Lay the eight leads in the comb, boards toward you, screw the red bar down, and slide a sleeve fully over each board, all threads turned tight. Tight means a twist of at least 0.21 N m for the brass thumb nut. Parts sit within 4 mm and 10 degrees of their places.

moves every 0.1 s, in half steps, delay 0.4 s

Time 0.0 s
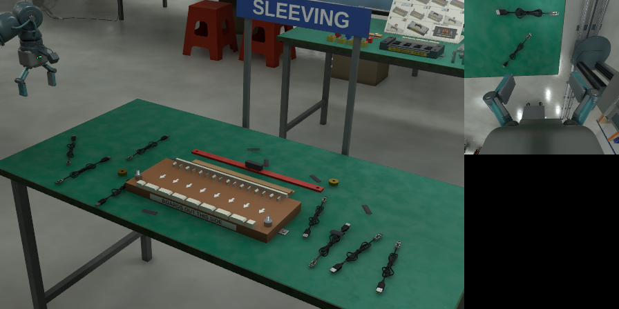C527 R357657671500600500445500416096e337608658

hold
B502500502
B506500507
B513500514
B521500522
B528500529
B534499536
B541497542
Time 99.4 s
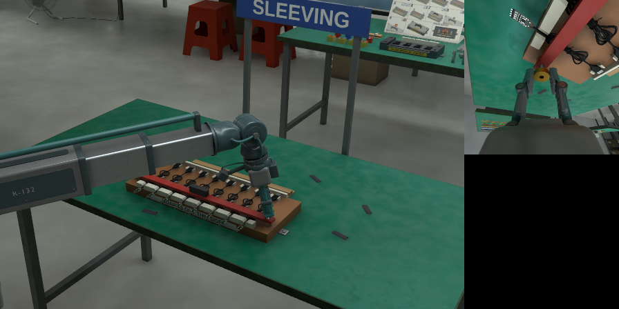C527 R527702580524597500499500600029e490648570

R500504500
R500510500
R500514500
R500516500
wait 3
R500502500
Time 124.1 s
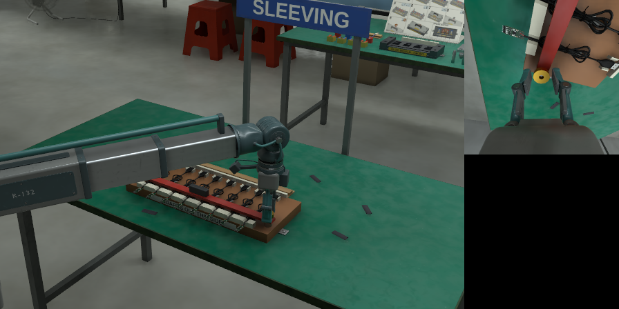C527 R527705580500600500524500597038e504650571

R500500500500644500500
R500500500500658500500
R500500500500664500500
R500500500500666500500
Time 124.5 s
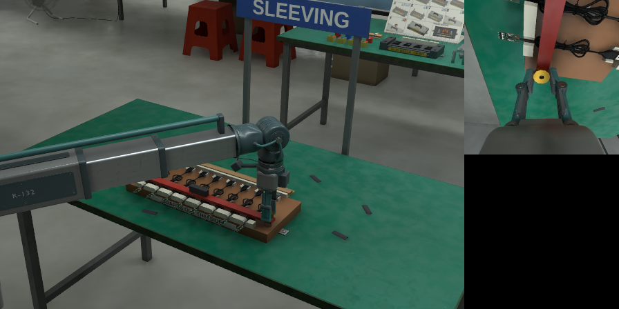C527 R527705580500600500544500590027e504650571

R499500502500666500500
R499500502500666500500
R500500500500666500500
R500500500500668500500
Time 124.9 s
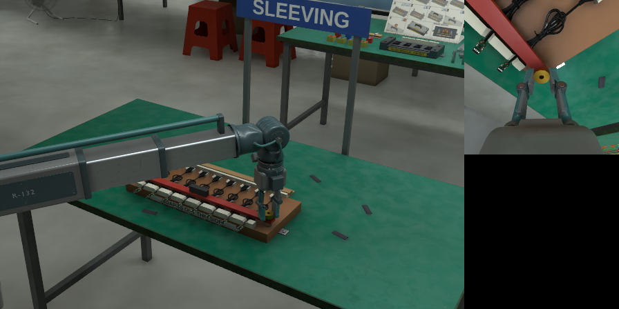C527 R527705580500600500596500528027e504650571

R502500501500668500500
R502500501500668500500
R502500501500666500500
R502500501500666500500
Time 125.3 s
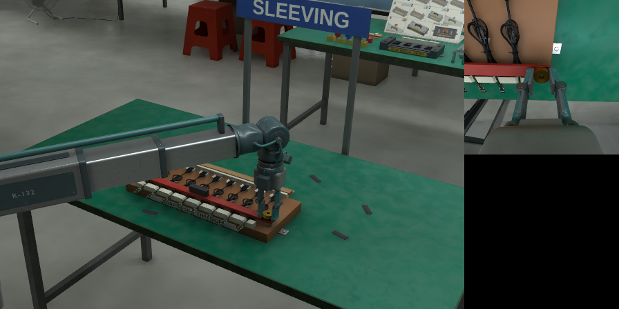C527 R527706580500600500582500442027e504650571

R502500501500666500500
R502500501500666500500
R502500501500666500500
R500500500500666500500
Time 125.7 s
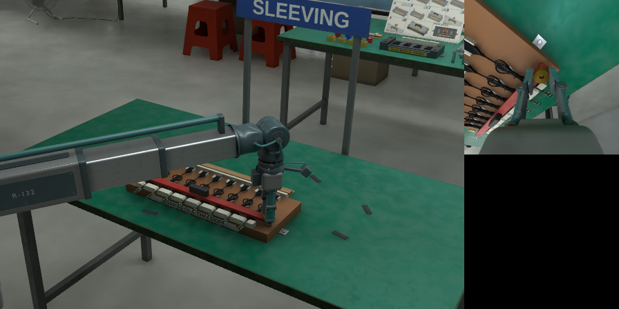C527 R527706580500600500505500400027e504650571

R500500500500668500500
R500500500500668500500
R500500500500668500500
R500500500500666500500
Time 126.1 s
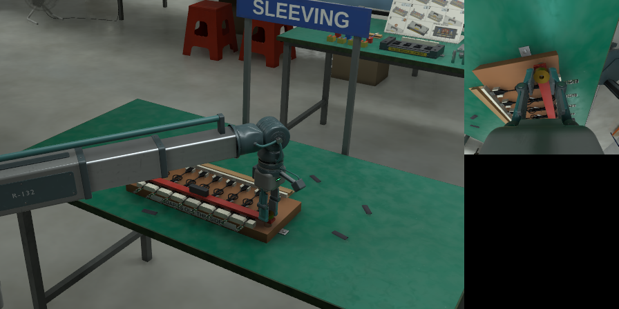C527 R527706580500600500425500433027e504650571

R500500500500666500500
R500500500500658500500
R500500500500616500500
R500500500500568500500
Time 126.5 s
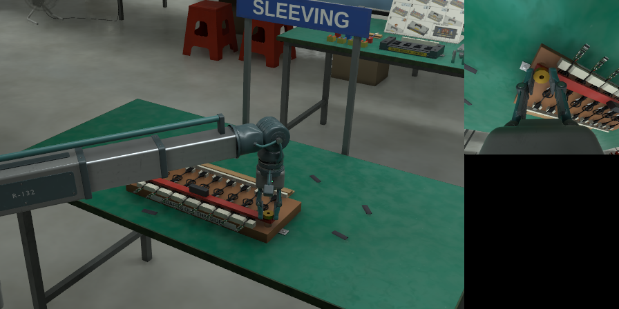C527 R527706580500600500402500517027e504650571

hold
hold
hold
hold
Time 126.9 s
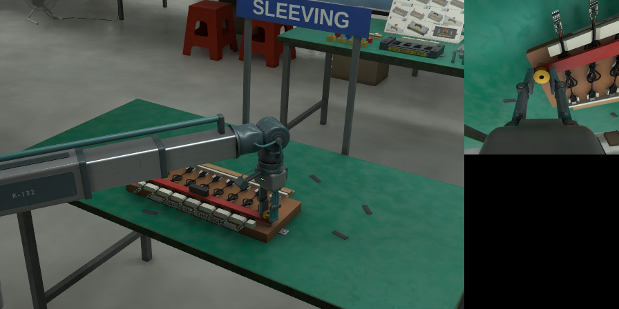C527 R527706580500600500442500581027e504650571

R500500500500500500511
hold
hold
hold
R500500500500494500500
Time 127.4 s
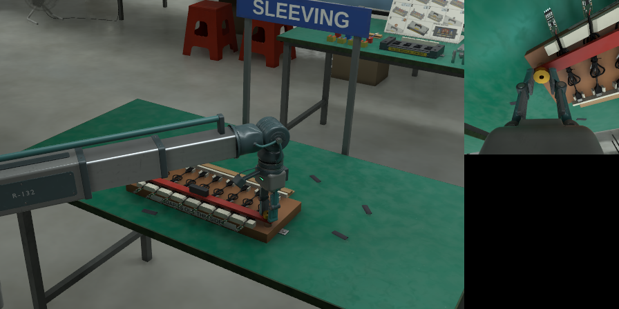C527 R527706580500600500448500585027e504650571

R500500500500456500500
R500500500500414500500
R500500500500380500500
R500500500500364500500
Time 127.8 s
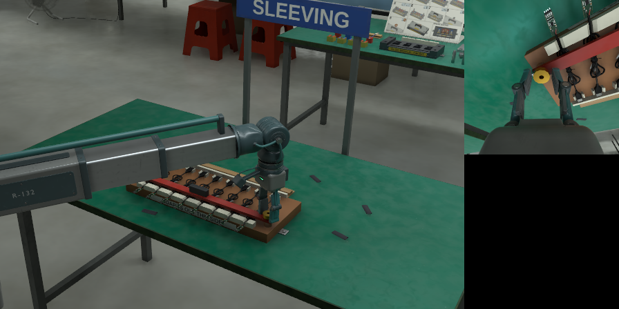C527 R527706580500600500448500585038e504650571

R500500500500358500500
R500500500500356500500
R500500500500354500500
R500500500500354500500
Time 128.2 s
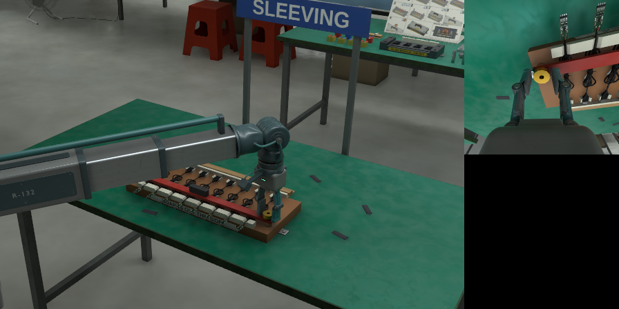C527 R527706580500600500422500563038e504650571

R500500500500354500500
R500500500500354500500
R500500500500354500500
R500500500500362500500
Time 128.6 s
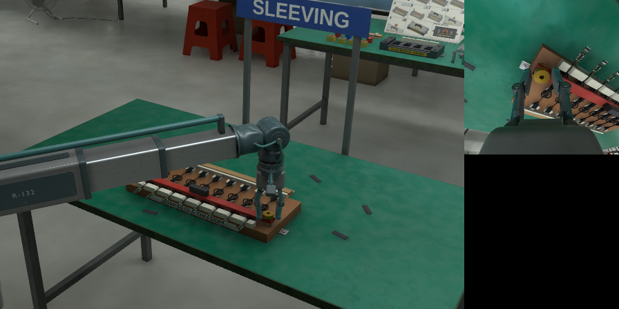C527 R527706580500600500400500491038e504650571

R500500500500398500500
hold
hold
hold
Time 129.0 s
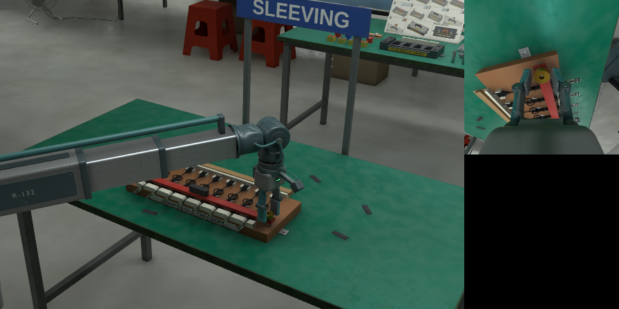C527 R527706580500600500436500423038e504650571

hold
hold
R500500500500512500476
R500500500500530500500
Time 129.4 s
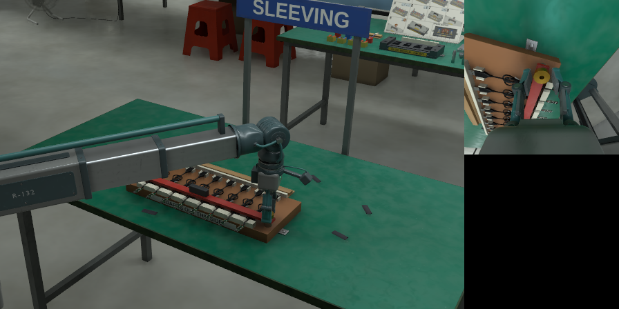C527 R527706580500600500475500403038e504650571

R500500500500568500500
R500500500500604500500
R500500500500630500500
R500500500500638500500
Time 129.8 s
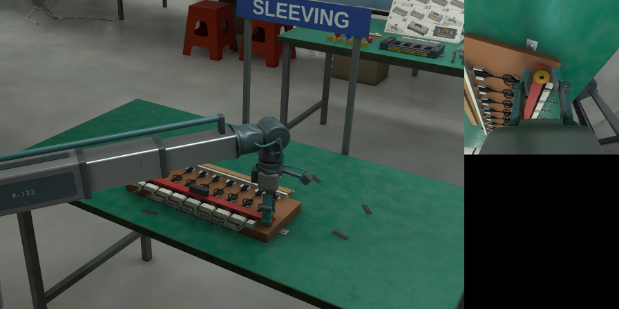C527 R527706580500600500474500404038e504650571

R500500500500624500500
R500500500500602500500
R500500500500576500500
R500500500500556500500
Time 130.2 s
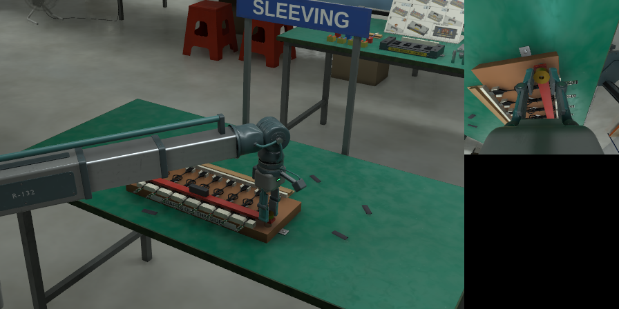C527 R527706580500600500428500430028e504650571

R500500500500534500500
hold
hold
hold
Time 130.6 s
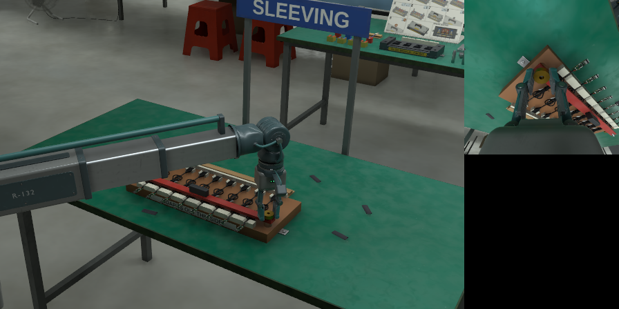C527 R527706580500600500402500478028e504650571

hold
R500500500500510500500
R500500500500522500500
R500500500500542500500
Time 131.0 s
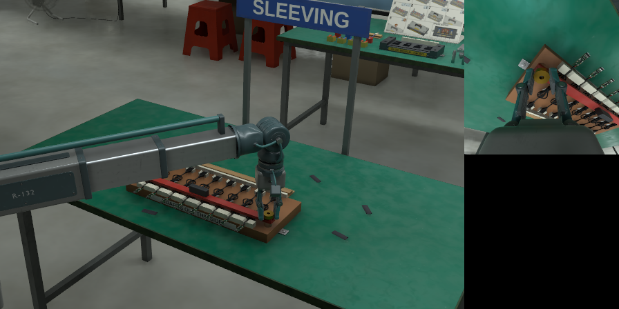C527 R527706580500600500401500489028e504650571

R500500500500554500500
R500500500500556500500
R500500500500548500500
R500500500500532500500
hold
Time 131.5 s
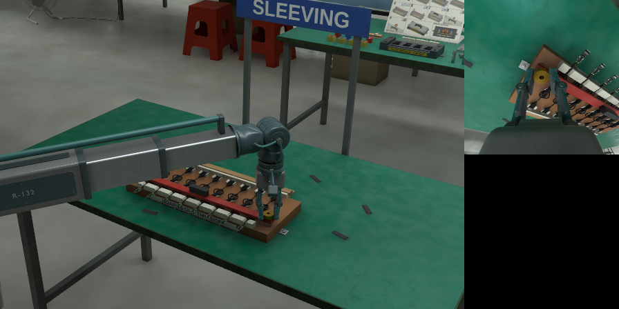C527 R527706580500600500400500498028e504650571

hold
hold
hold
R500500500500510500500
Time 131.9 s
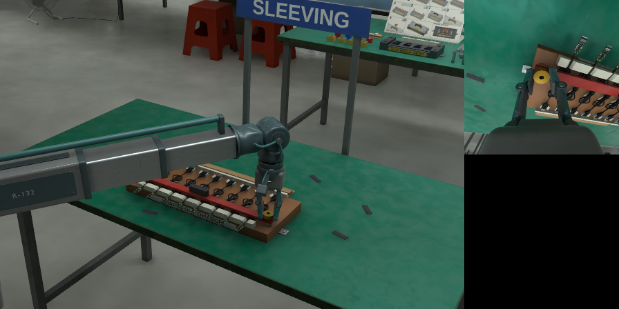C527 R527706580500600500403500525028e504650571

R500500500500524500500
R500500500500542500500
R500500500500556500500
R500500500500556500500
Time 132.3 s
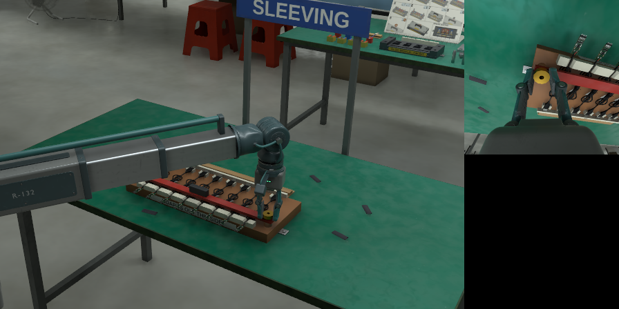C527 R527706580500600500404500528028e504650571

R500500500500550500500
R500498500500534500500
hold
hold
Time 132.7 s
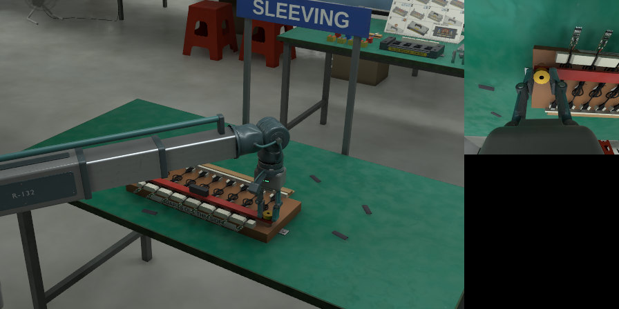C527 R527706580500600500412500547028e504650571

hold
hold
hold
hold
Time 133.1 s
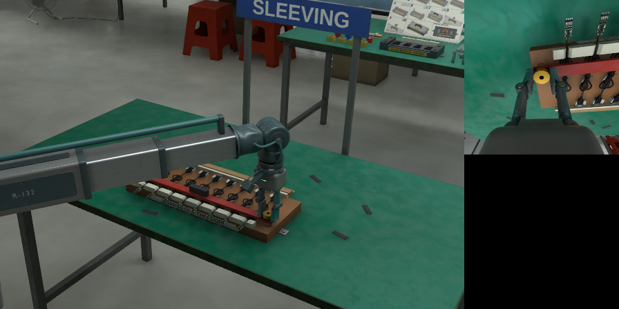C527 R527706580500600500421500562029e504650571

hold
R500496500
hold
hold
R500496500500540500500
R500496500500572500500
R500496500500574500500
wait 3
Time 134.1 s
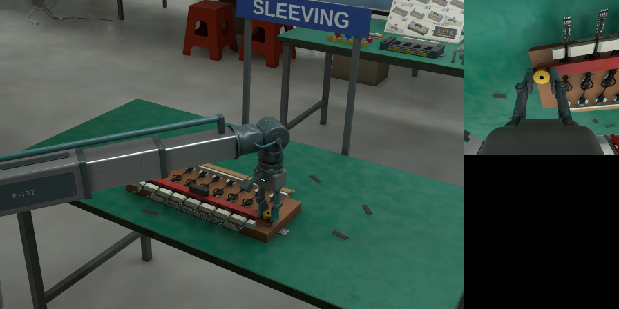C527 R527706580500600500427500568029e504650571

hold
hold
R500498500500500500511
hold
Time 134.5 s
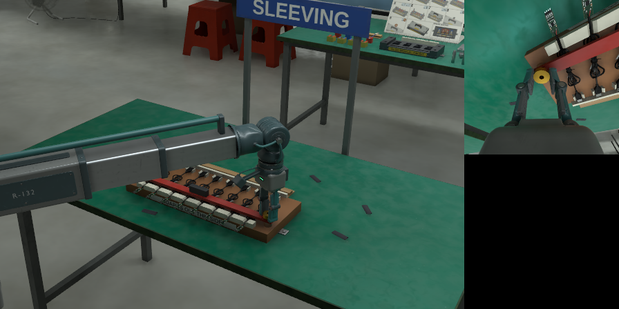C527 R527706580500600500448500585027e504650571

hold
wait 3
R500500500500492500500
R500500500500456500500
R500500500500414500500
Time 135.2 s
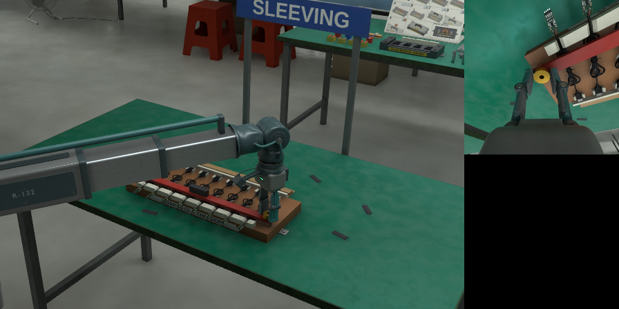C527 R527706580500600500448500586036e504650571

R500500500500380500500
R500500500500370500500
R500500500500402500500
R500500500500442500500
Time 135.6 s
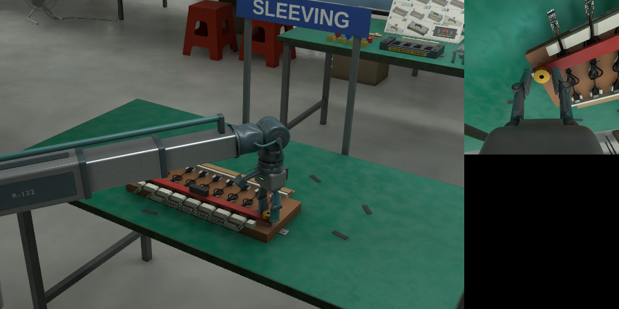C527 R527705580500600500439500579038e504650571

hold
hold
hold
hold
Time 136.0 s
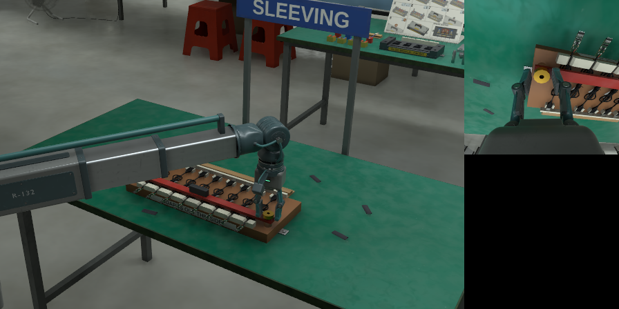C527 R527705580500600500405500530038e504650571

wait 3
R500502500
hold
hold
R500500500500502500476
R500500500500504500500
R500500500500506500500
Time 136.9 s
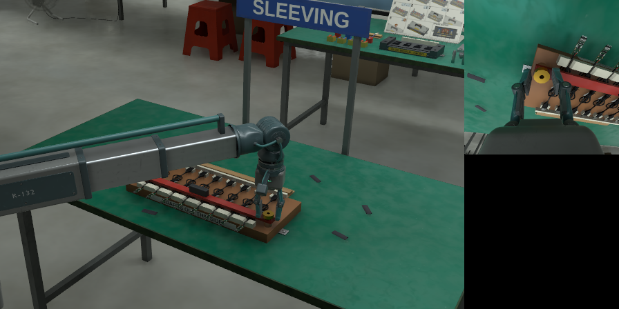C527 R527706580500600500403500524038e504650571

R500500500500506500500
R500500500
R500500500500504500500
hold
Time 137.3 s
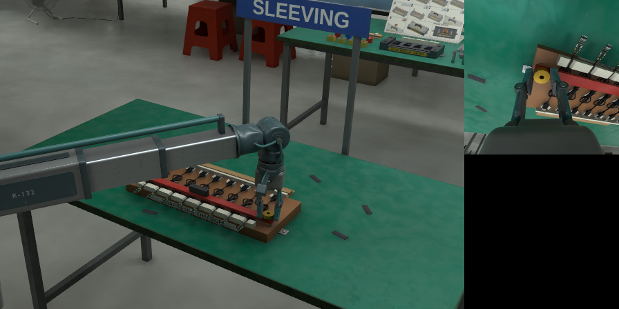C527 R527706580500600500403500525028e504650571

hold
hold
R500500500500510500500
R500500500500524500500
R500500500500542500500
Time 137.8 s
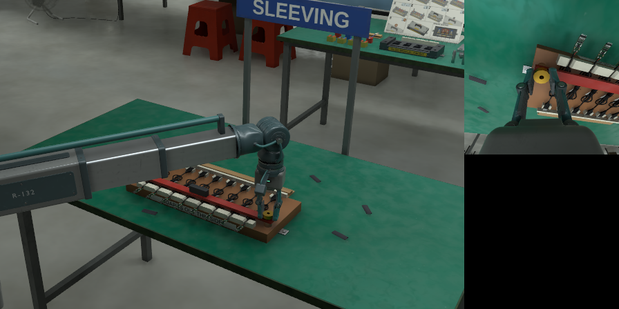C527 R527706580500600500404500528027e504650571

R500500500500558500500
R500500500500558500500
R500500500500552500500
R500500500500534500500
R500498500500520500500
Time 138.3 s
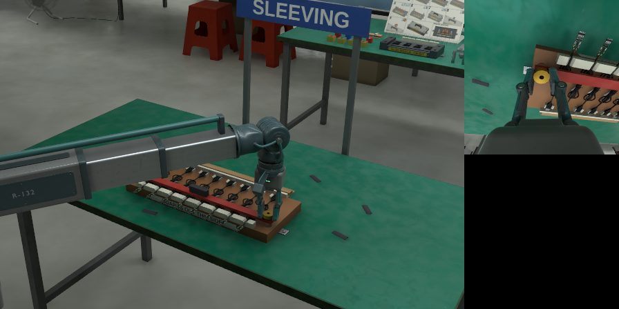C527 R527706580500600500407500536027e504650571

hold
hold
hold
hold
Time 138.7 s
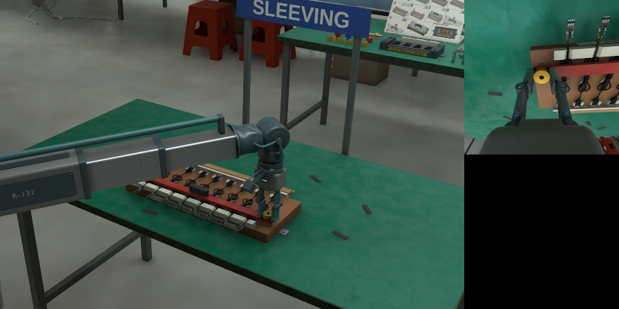C527 R527706580500600500420500559028e504650571

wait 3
R500496500
hold
hold
R500496500500540500500
R500496500500572500500
R500496500500574500500
hold
R500498500500522500500
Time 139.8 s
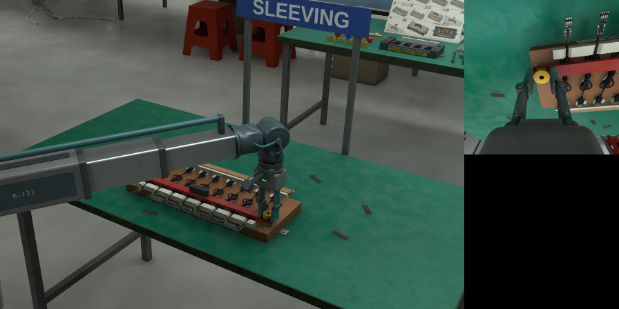C527 R527706580500600500422500562028e504650571

hold
hold
hold
R498496499500500500510
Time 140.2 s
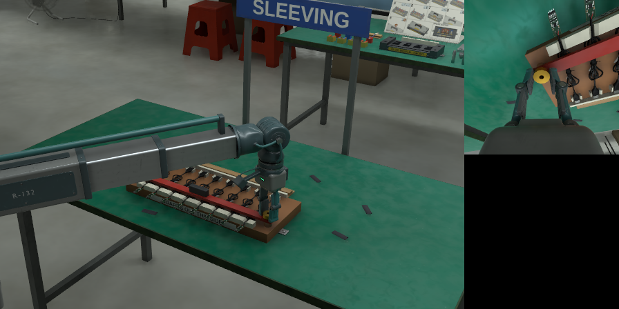C527 R527706580500600500445500584029e504650571

hold
hold
hold
R500500500
hold
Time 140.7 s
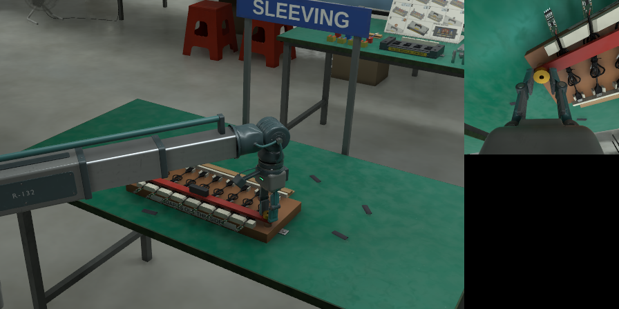C527 R527706580500600500448500585028e504650571

R500502500500494500500
R500500500500456500500
R500500500500414500500
R500500500500380500500
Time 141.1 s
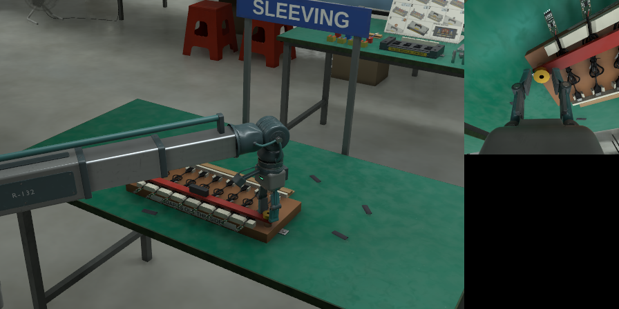C527 R527705580500600500448500585038e504650571

R500500500500370500500
R500500500500400500500
hold
hold
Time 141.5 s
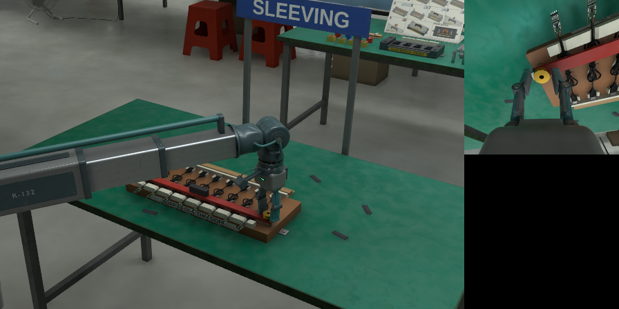C527 R527705580500600500434500575038e504650571

hold
hold
hold
hold
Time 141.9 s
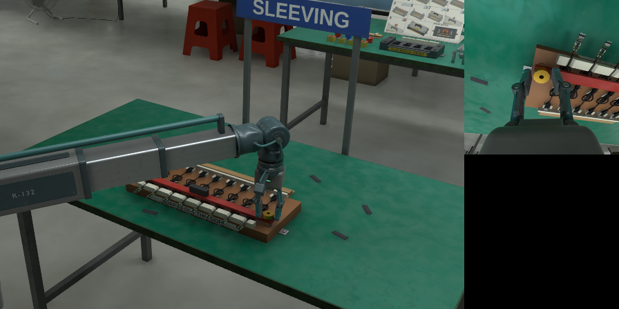C527 R527705580500600500404500527038e504650571

hold
hold
R500502500
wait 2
R500500500500502500476
R500500500500504500500
R500500500500506500500
R500500500500506500500
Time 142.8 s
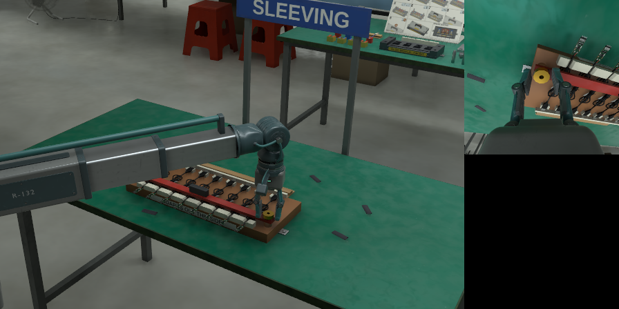C527 R527706580500600500403500524038e504650571

R500500500500506500500
hold
hold
hold
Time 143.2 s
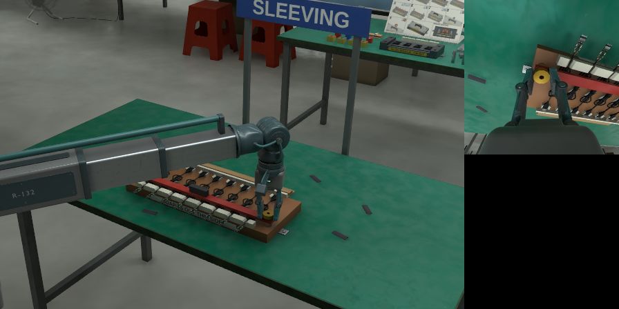C527 R527706580500600500403500526028e504650571

hold
R500500500500510500500
R500500500500522500500
R500500500500540500500
R500500500500554500500
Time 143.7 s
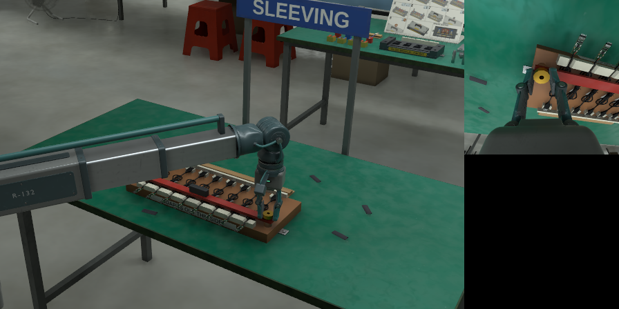C527 R527706580500600500404500528028e504650571

R500498500500556500500
R499498502500550500500
R500498500500534500500
hold
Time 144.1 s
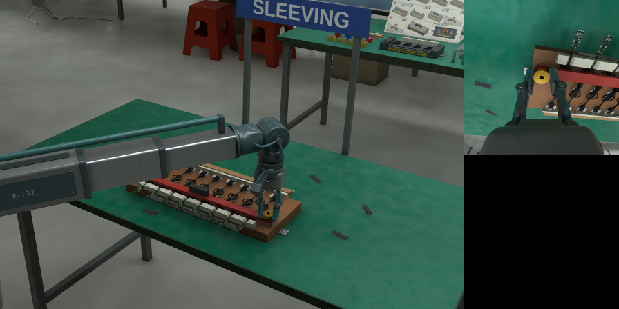C527 R527706580500600500408500540027e504650571

R500498500
hold
hold
hold
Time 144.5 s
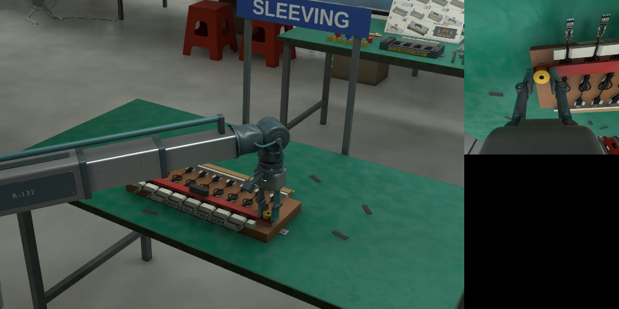C527 R527706580500600500420500560028e504650571

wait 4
R500496500500518500500
R500496500500530500500
R500496500500530500500
hold
hold
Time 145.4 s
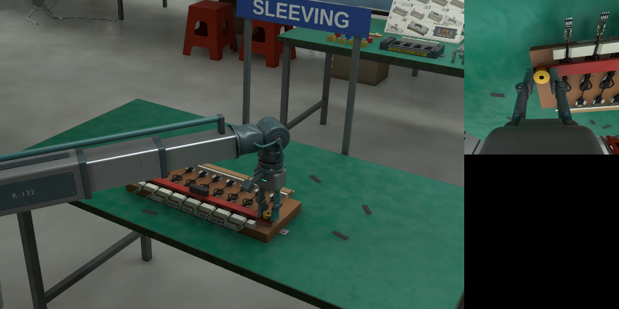C527 R527706580500600500421500562028e504650571

hold
hold
hold
hold
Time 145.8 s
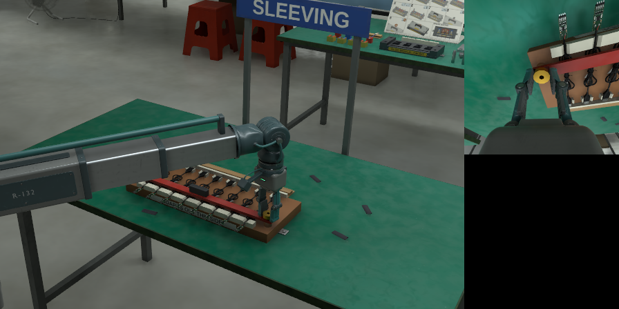C527 R527706580500600500430500571029e504650571

hold
hold
hold
R498494499500516500500
R498494499500528500500
R498494499500528500500
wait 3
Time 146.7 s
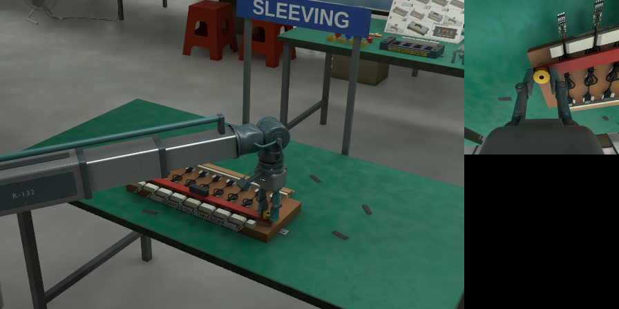C527 R527706580500600500432500574029e504650571

hold
R502496501501502498510
R502496501501502498509
hold
